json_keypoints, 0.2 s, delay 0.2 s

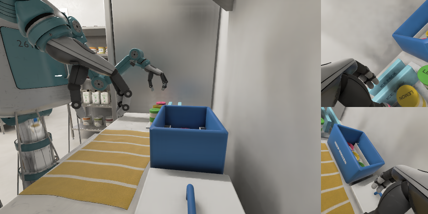R 493 -191 209, 0 0 -100, 86 50 0, 59, tips 15 12 125, 21 84 126, 4 86 125. L 464 371 186, 10 1 -99, -99 -6 -10, 43, tips 15 -18 124, 21 -75 126, 4 -76 125. Base. Camera 687 -451 292, -24 94 -24, 97 24 0
{"right": {"points": [492.6, -190.8, 329.0, 459.0, -210.5, 208.9, 526.8, -170.8, 209.1], "thumb": [15.3, 11.7, 124.5], "index": [21.0, 84.2, 125.6], "middle": [4.2, 86.4, 125.4]}, "left": {"points": [452.3, 370.2, 305.6, 432.8, 369.0, 183.0, 495.7, 372.9, 189.4], "thumb": [15.3, -17.6, 124.1], "index": [21.1, -75.4, 125.6], "middle": [4.2, -76.5, 125.4]}, "base": [0.0, 0.0, 0.000]}

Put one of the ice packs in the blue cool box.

{"right": {"points": [492.7, -191.1, 329.0, 457.7, -211.4, 208.8, 528.2, -170.1, 209.1], "thumb": [15.4, 8.5, 124.5], "index": [21.1, 84.1, 125.6], "middle": [4.1, 86.0, 125.3]}, "left": {"points": [534.9, 370.8, 327.8, 530.8, 370.5, 205.5, 578.3, 375.2, 213.5], "thumb": [15.3, -24.8, 123.4], "index": [21.1, -69.0, 124.9], "middle": [4.2, -72.1, 124.9]}}
